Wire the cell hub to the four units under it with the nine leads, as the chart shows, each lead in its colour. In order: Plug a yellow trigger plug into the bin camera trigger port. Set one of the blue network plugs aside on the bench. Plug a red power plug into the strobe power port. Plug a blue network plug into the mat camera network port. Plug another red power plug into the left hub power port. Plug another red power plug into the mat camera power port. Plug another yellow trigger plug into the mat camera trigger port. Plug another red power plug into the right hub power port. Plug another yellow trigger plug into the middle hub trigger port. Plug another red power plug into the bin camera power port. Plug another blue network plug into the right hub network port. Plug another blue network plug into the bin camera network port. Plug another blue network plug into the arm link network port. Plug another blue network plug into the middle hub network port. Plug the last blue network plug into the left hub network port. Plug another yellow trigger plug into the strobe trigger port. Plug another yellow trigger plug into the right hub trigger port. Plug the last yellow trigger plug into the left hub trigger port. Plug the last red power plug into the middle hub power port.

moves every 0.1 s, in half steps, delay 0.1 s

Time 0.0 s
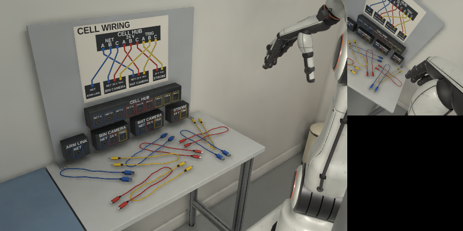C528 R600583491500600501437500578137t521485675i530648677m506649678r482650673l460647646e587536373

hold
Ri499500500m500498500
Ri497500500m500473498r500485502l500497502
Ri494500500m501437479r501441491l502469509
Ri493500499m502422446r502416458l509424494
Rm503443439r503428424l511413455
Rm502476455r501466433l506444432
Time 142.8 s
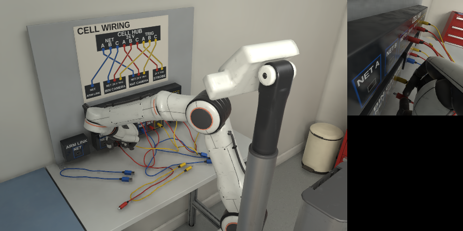C528 R446680518473591530575500566000t525553655i526579657m509564589r486562579l469559572e529591428

hold
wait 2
R502496504
R499496507
R497498508
R497498508
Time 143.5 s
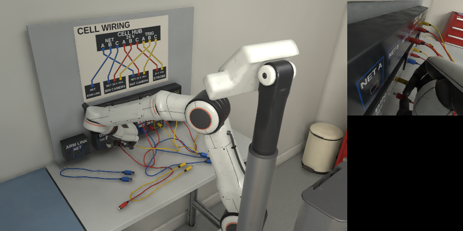C528 R445680519473591530575500566000t525553655i526579657m509564589r486562579l469559572e528592429

R497498508
R496500506
R496500506t503513493i503487492
R496500506t503516492i503485491
R499498507t504518491i504483490
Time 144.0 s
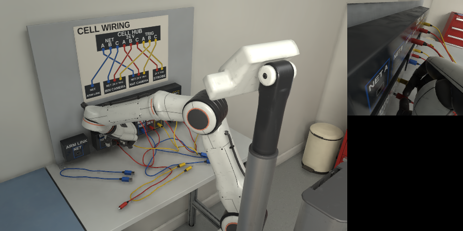C528 R444680520474591531576500565000t525553655i526578657m509564589r486562579l469559572e527592429

R497494508t504520489i504481488
Rt504523487i504479486
R498496505t505524486i505478485
hold
hold
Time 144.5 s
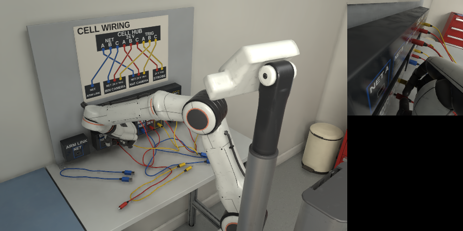C528 R444680520474592531576500565000t525553655i526579657m509564589r486562579l469559572e526593430

hold
hold
hold
R497496504498502501500
R497494504497504499500
R495494507
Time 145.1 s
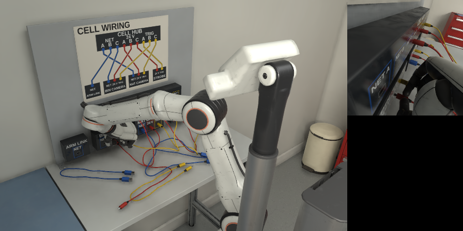C528 R444680520474592530576500565000t525553655i526579657m509564589r486562579l469559572e526593430

R494496510
R493496513
R491496514
R489496514
R489496517t504523486
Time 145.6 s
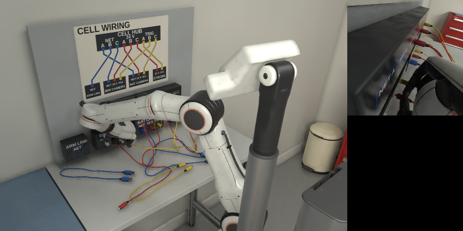C528 R443679521475592530577500564000t524553655i526579657m509564589r486562579l469559572e524594431

hold
hold
hold
R496496506t502512494i502488493
R499496503t501500500i500499500
R501494502t500499500i500501500
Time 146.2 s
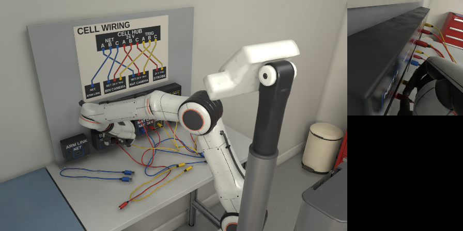C528 R443679522475592530577500564000t524553655i526579657m509564589r486562579l469559572e524594431

R501492502t500498500i500502500
R504482495t500498500i500503500
R511470487t500497500i499503500
R524460472498502501500t501492500i499508500m500499506r500498505l501498505
R536460457498506501500i499508499m500499508
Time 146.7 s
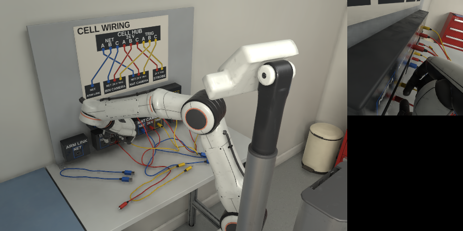C528 R444675520475592530577500564002t523550655i525582657m509564589r486561579l469559572e526593430

R552468435498522501500m500499508r500497510l501498508
R563480422496538502500t500498499m500500509r500499506l501499506
R565492417493550504500m500500508r500501505l500500504
R567496416492556502500m500499505r500500503l500500502
R566500414492558502500m499500503r500500503l500500502
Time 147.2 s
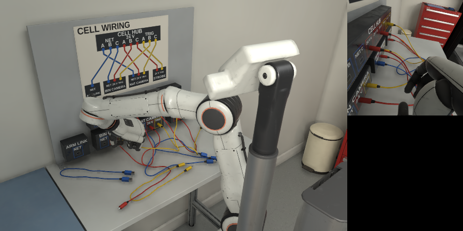C528 R461669499483592534594506533012t524543654i525590657m509562604r486559590l469557581e536588422

R565500417490558503500l501499503
R564500420489558501500r500499502
R564500424489558501500m500500501
R570500448492558502500r500499501
R574496482493558504500
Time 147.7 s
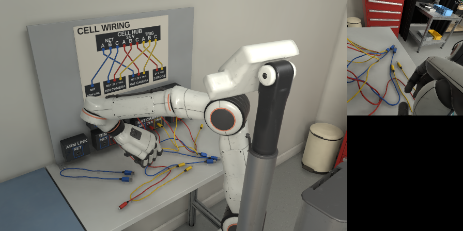C528 R479669479497594534597511480012t524543654i525590657m509562605r486558593l470556584e541587420

R578492525495560507500
R581492553496558506500
R581492566498558505500
R581490566499558507500
R580490567501556506500
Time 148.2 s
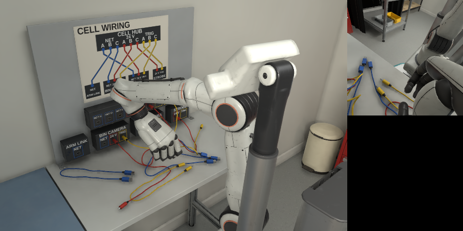C528 R501667491507595530572516432012t524543654i525590657m509562605r486558593l470556584e546586424

R582490568501556506500
R581490566501556506500
R581490566501556506500
R579496565501554506500
R576510564503550505500
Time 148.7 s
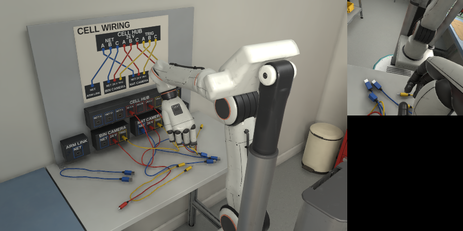C528 R523664510515596523525519405012t524543654i525590657m509562605r486558593l470556584e548588434

R549554538504532503500
R522590516503514501500
R503568501
R499522498
R500498496503498501500
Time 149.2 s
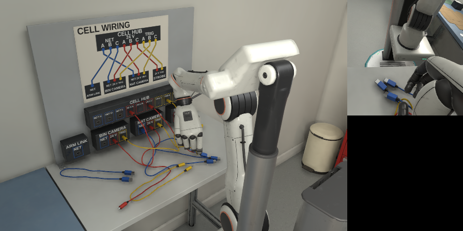C528 R530678515517596522509520403012t524543654i525590657m509562605r486558593l470556584e548589440

hold
R504502498501498502500
R529524494504498507500
R550544492505498511500
R537544497505498509500
